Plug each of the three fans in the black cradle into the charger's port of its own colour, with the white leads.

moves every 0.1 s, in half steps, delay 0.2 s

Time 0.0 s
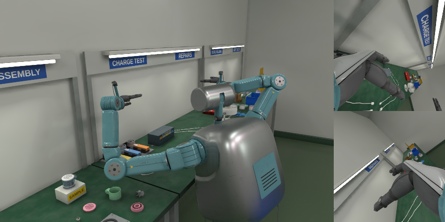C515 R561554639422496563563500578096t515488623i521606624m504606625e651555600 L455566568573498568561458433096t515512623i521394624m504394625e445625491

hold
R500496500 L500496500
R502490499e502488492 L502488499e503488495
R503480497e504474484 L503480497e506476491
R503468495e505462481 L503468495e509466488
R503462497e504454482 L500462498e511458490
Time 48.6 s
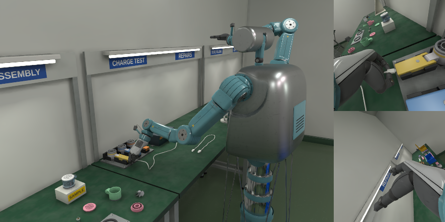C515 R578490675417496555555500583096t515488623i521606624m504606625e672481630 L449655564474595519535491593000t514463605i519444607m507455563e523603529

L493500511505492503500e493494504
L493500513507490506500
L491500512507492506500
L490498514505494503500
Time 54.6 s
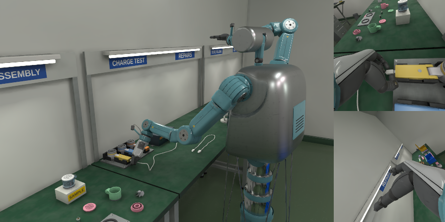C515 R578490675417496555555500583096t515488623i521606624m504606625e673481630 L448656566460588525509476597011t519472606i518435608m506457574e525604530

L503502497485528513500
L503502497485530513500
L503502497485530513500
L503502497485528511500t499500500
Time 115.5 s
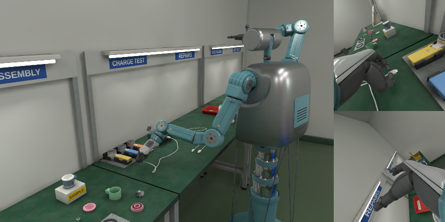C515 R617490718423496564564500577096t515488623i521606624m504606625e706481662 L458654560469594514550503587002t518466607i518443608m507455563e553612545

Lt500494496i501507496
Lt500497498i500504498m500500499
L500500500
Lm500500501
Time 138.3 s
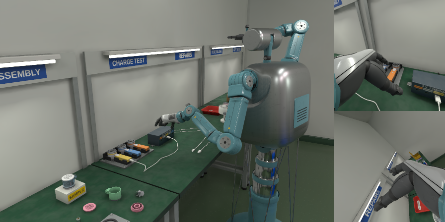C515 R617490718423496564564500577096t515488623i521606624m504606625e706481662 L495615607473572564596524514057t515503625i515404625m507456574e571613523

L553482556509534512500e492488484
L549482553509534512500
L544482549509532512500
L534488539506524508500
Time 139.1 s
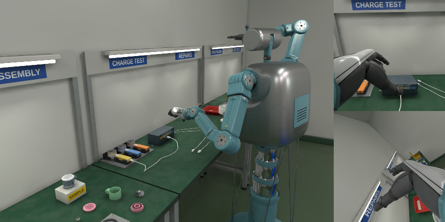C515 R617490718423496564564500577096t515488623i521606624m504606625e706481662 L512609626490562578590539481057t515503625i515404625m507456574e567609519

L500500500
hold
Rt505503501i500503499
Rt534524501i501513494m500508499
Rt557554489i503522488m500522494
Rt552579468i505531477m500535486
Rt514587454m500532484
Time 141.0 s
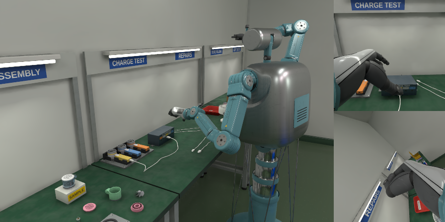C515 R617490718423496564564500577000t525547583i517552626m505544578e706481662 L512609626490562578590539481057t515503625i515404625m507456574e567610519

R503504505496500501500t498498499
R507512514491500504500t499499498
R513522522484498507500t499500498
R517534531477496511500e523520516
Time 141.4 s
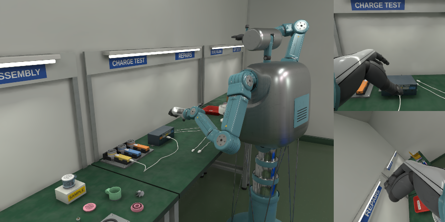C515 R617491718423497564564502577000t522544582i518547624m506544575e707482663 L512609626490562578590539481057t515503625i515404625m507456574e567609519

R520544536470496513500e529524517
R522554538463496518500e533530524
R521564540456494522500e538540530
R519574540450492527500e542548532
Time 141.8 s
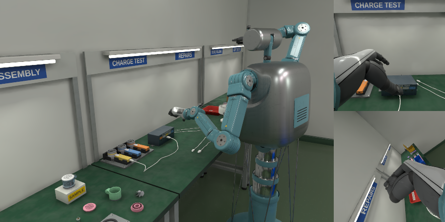C515 R621499725422502562561522576000t521544580i518546624m506544574e713487667 L512609626490562578590539481057t515503625i515404625m507456574e567609519

R516584535445490532500e543558535
R510588529439488539500e545566537
R501590521436486544500e544576539
R495590513434486552500e542586539
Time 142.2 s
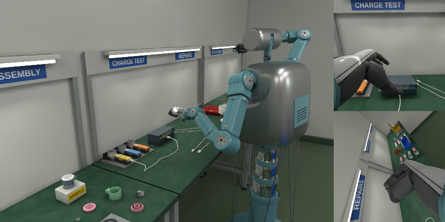C515 R625515733417507555547561564000t521544580i518546624m506544574e722499675 L512609626490562578590539481057t515503625i515404625m507456574e567610519

R485588505433486558500e536596539
R476580498430486563500e530606538
R470572495426488569500e520614536
R465564494425490573500e513620532
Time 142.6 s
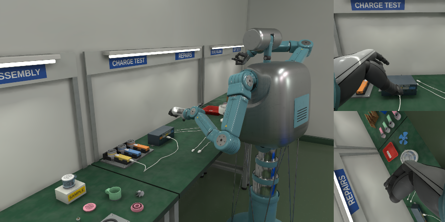C515 R622533734411496545509596527000t521544580i518546624m506544574e729519683 L512609626490562578590539481057t515503625i515404625m507456574e567610519

R460556495425494575500e501626529
R459550499424498577500e488626524
R458548502422502576500e482628516
R456548504421506572500e469628511
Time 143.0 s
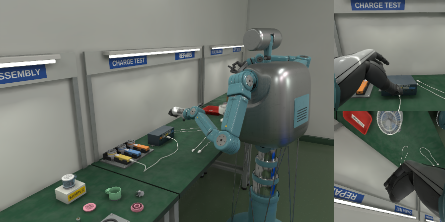C515 R615546734417473549457586473000t521544580i518546624m506544574e730545689 L512609626490562578590539481057t515503625i515404625m507456574e567610519

R455556506420510567500e458624504
R451566507419512563500e447620500
R446578502417514556500e438614494
R442588494417514548500e431606486
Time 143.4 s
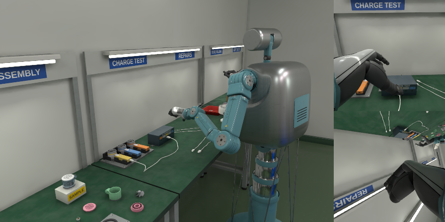C515 R607557736437469571423527442000t521544580i518546624m506544574e721571691 L512609626490562578590539481057t515503625i515404625m507456574e567609519

R437594481419514540500
R430598467420512533500
R426602456422512525500
R428606456419514520500
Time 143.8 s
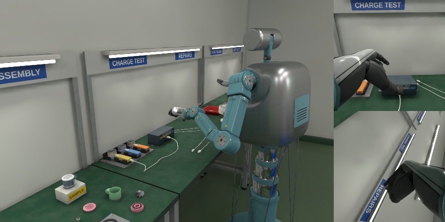C515 R594577734451499587418465454000t521544580i518546624m506544574e706592687 L512609626490562578590539481057t515503625i515404625m507456574e567609519

R437610461412518516500e422552473
R448614467408524513500e427538477
R459612472412528508500e433530478
R470606470419528505500e440524477
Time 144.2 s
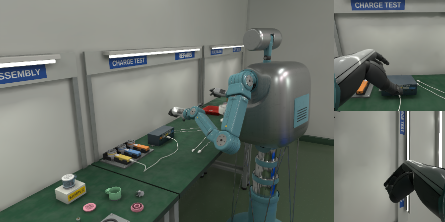C515 R580602725459545579423437496000t521544580i518546624m506544574e689604681 L512609626490562578590539481057t515503625i515404625m507456574e567610519

R477594466428526501500e449518482
R482580463436524499500e455512483
R486564462447520498500e462508487
R490548465460516497500e470506489
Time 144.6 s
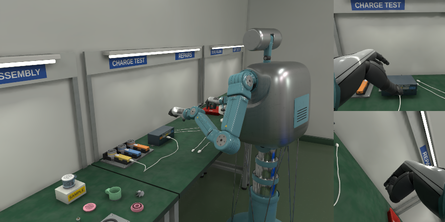C515 R574625717470582549429446546000t521544580i518546624m506544574e678608676 L512609626490562578590539481057t515503625i515404625m507456574e567610519

R492536471470512497500e477504493
R494524480480508497500
R498512489490504498500
R499504496
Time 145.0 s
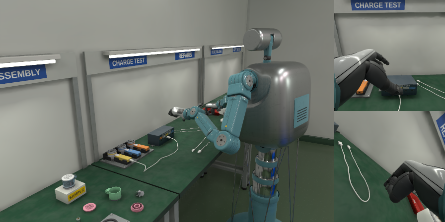C515 R572635709475593527435463566000t521544580i518546624m506544574e673609674 L512609626490562578590539481057t515503625i515404625m507456574e567610519

hold
hold
R497512503
R491524504
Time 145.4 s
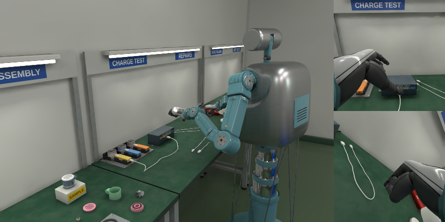C515 R572636708476594525435466568000t521544580i518546624m506544574e672610674 L512609626490562578590539481057t515503625i515404625m507456574e567610519

R485540505
R480548506
R480554506498500500500
R482552506
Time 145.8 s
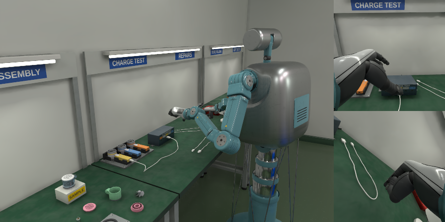C515 R569644709476594525435466568000t521544580i518546624m506544574e669611672 L512609626490562578590539481057t515503625i515404625m507456574e567610519

R486542505
R493532503
R498526501
R500524500
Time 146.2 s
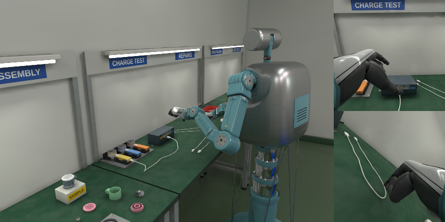C515 R566653710477594524435466568000t521544580i518546624m506544574e666611670 L512609626490562578590539481057t515503625i515404625m507456574e567610519

R500518500
R502512500
R508506502
R516502504e517498508
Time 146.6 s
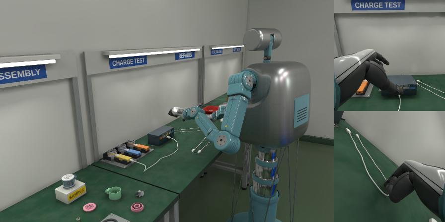C515 R566657710477594524435466568000t521544580i518546624m506544574e665612668 L512609626490562578590539481057t515503625i515404625m507456574e567610519

R525500506
R532500505
R534500504
R536500502
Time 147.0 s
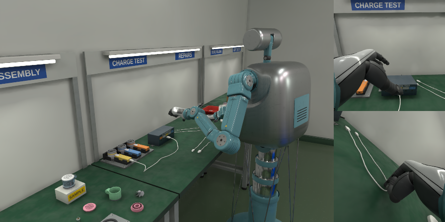C515 R571657711477594524435466568000t521544580i518546624m506544574e670612670 L512609626490562578590539481057t515503625i515404625m507456574e567610519

R543500500
R552500496
R555500492
R558500491
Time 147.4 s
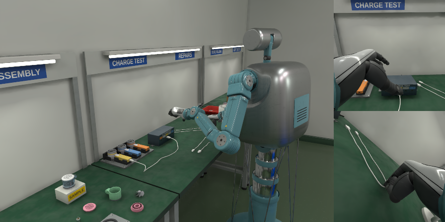C515 R580657711477594524435466568000t521544580i518546624m506544574e679612670 L512609626490562578590539481057t515503625i515404625m507456574e567610519

R558500491
R556500491e557492501
R547500491e549490501
R536500494
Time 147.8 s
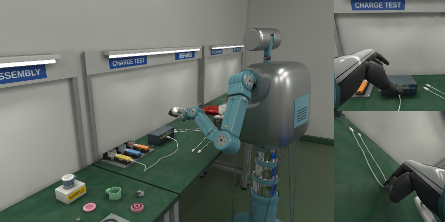C515 R592657709476594525435466568000t521544580i518546624m506544574e692612669 L512609626490562578590539481057t515503625i515404625m507456574e567610519

R517496498
R500488500i499502501
R490474500
R484460498
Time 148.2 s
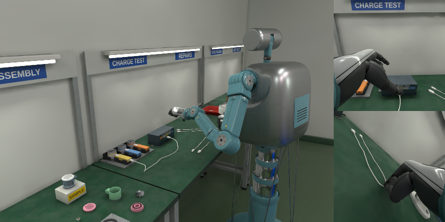C515 R597656708476594524435466568000t521544580i518547624m506544574e696610669 L512609626490562578590539481057t515503625i515404625m507456574e567610519

R478444497
R479434495
R481440493
R485454494
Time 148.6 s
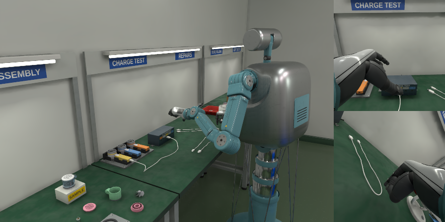C515 R593645708477594525435466568000t521544580i517548625m506544574e693609672 L512609626490562578590539481057t515503625i515404625m507456574e567610519

R490472498
hold
hold
hold
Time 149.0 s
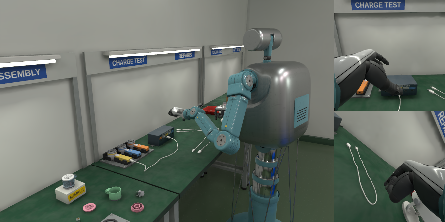C515 R591639707477594524435466568000t521544580i517548625m506544574e691609674 L512609626490562578590539481057t515503625i515404625m507456574e567610519

Rt500501502i500503501
Rt499498518i498517504
Rt497481538i498537503
Rt495458540i498548499
Rt495448524i500540496
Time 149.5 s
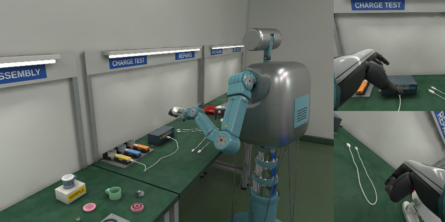C515 R591639707477594524435466568000t520541600i515566628m506544574e691609674 L512609626490562578590539481057t515503625i515404625m507456574e567610519

Rt497463506
Rt499481498
hold
Rt500497499
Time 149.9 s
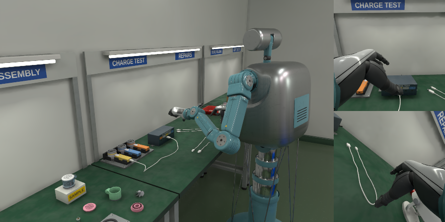C515 R591639707477594524435466568068t515491624i515604624m506544574e691609674 L512609626490562578590539481057t515503625i515404625m507456574e567610519

R500496498500502500500t500507501i500494501
R503490495500508500500t500512501i500488501e499502498
R509482490500514500500t500514500i500488501e494506492
R512474484500522500500t500511495i500493498e488512483
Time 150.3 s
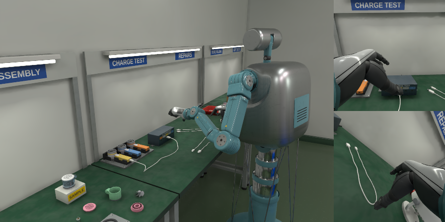C515 R591638707477594525437466570060t515495624i515597626m506544574e691609674 L512609626490562578590539481057t515503625i515404625m507456574e567610519

R514470483500526500500t500511488i500492490
R517468481500528500500t500511484i500490484
R516472483500526500500t501510487i501490484
R511476486500520500500t501511493i501491491
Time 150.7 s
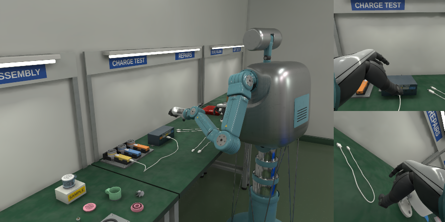C515 R594632703481594528450466580036t516512614i516582617m506544574e687612669 L512609626490562578590539481057t515503625i515404625m507456574e567609519

R506484491500512500500t501510497i501490497
Rt500505499i500494499
Ri501495500
Ri500497500
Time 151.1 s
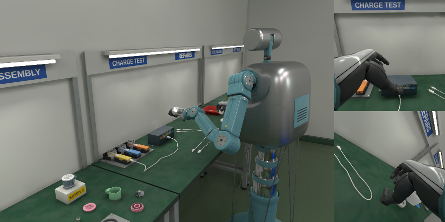C515 R596628701484594530458466584019t517523607i517570608m506544574e684614667 L512609626490562578590539481057t515503625i515404625m507456574e567609519

hold
Rt501503500
Rt500501500i500498500 B500503505
Rt500505499i501494498m500500498 B500509515
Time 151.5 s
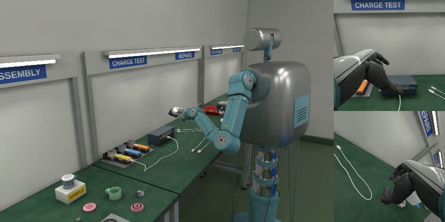C515 R596628701484594530458466584017t517524606i517568608m506544574e684614667 L512609626490562578590539481057t515503625i515404625m507456574e567609519

Rt500502500i500499500m500499500 B501517527
Ri500501500m500500501 B501524539
Rm500500501 B501530550
B500535559
